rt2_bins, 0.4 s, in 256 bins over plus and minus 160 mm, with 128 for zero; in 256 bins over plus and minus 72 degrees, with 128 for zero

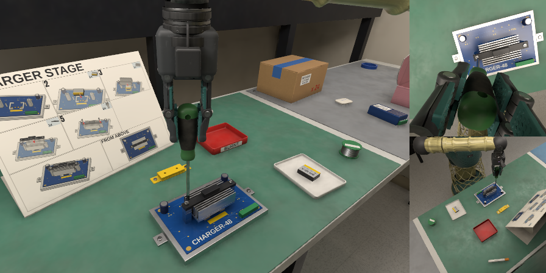R 692 42 243, 0 0 -100, -30 -95 0, 31. Base. Camera 341 162 440, 79 -34 -51, -38 -92 3

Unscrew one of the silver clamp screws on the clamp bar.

0 129 130 127 128 128 43 255 128 128 128
